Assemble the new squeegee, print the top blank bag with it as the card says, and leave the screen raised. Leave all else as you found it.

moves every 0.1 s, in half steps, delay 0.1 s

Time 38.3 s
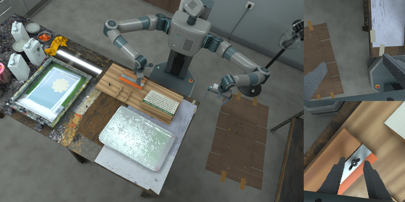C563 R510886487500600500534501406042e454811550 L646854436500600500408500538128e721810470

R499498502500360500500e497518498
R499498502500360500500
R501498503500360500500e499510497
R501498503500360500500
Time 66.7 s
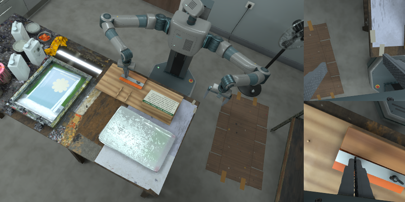C563 R485886499500600500598500480003e444817574 L646854436500600500408500538128e721810470

R501496503500538500500
R501496503500578500500
R501496503500608500500e502492497
R501496503500614500500
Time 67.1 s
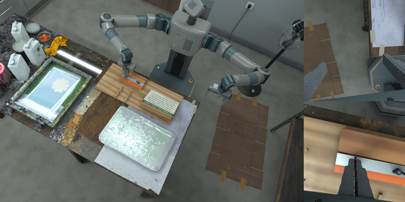C563 R485886499500600500585500447003e444817574 L646854436500600500408500538128e721810470

R501496503500616500500
R501496503500616500500e502490497
R502496501500618500500
R502496501500618500500
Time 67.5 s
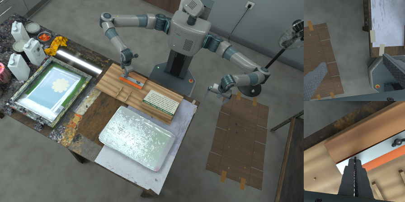C563 R485886500499600500531500405003e444815574 L646854436500600500408500538128e721810470

R502496501500618500500
R502496501498616499500e502494497
R502496501498616499500
R501496503498610499500
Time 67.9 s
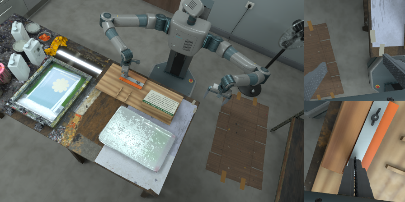C563 R485886499500600500463500407003e444814574 L646854436500600500408500538128e721810470

R501496503500578500500e501492498
R501496503500542500539
hold
hold
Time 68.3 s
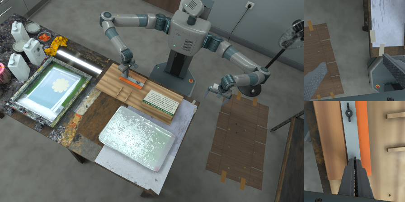C563 R485886499500600501433500425032e445813573 L646854436500600500408500538128e721810470

hold
R502500501498492499500
R502500501500452500500
R501500503500408500500
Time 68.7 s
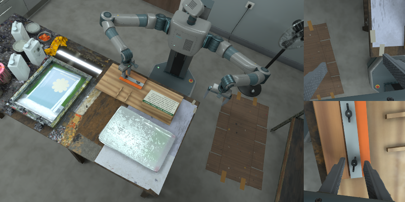C563 R486886499500600500439500421042e444813574 L646854436500600500408500538128e721810470

R501498503500376500500e501508496
R499498502500364500500
R500498500500360500500
R499498502500360500500e501506496
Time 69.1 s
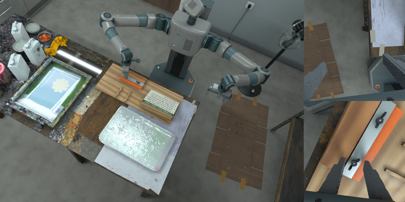C563 R486886499500600500511500401042e444815574 L646854436500600500408500538128e721810470

R501498503500360500500
R501498503500360500500
R501498503500360500500e499508497
R499500502500360500500
